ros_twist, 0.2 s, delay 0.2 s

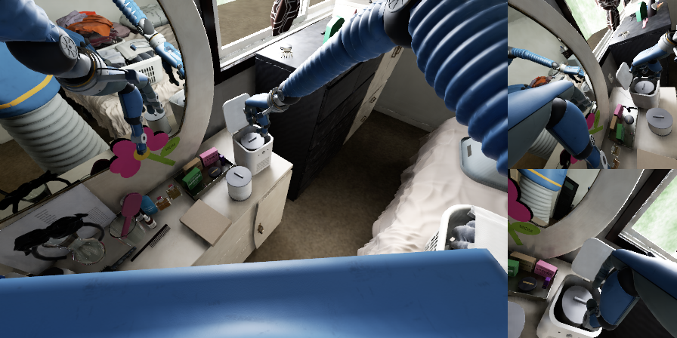R 872 -61 1044, 8 4 -100, 87 48 9, 16, tips 29 46 176, 31 105 178, 11 70 120, -19 64 107. L 629 285 1278, 0 0 -100, -100 0 0, 154, tips 26 17 196, 37 -167 198, 7 -168 200, -22 -169 194. Camera 101 -3 1698, 63 -4 -78, -6 -100 0

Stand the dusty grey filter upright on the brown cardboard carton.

right_twist: {linear: {x: 0.017, y: 0.015, z: -0.089}, angular: {x: 0.00, y: 0.00, z: 0.00}}
right_gripper: {position: 0.016}
right_thumb: {thumb_x: 0.000, thumb_y: 0.000, thumb_z: 0.000}
right_index: {index_x: 0.000, index_y: 0.000, index_z: 0.000}
right_middle: {middle_x: 0.000, middle_y: 0.000, middle_z: 0.000}
right_ring: {ring_x: 0.000, ring_y: 0.000, ring_z: 0.000}
left_twist: {linear: {x: 0.000, y: 0.000, z: 0.000}, angular: {x: 0.00, y: 0.00, z: 0.00}}
left_gripper: {position: 0.154}
left_thumb: {thumb_x: 0.000, thumb_y: 0.000, thumb_z: 0.000}
left_index: {index_x: 0.000, index_y: 0.000, index_z: 0.000}
left_middle: {middle_x: 0.000, middle_y: 0.000, middle_z: 0.000}
left_ring: {ring_x: 0.000, ring_y: 0.000, ring_z: 0.000}
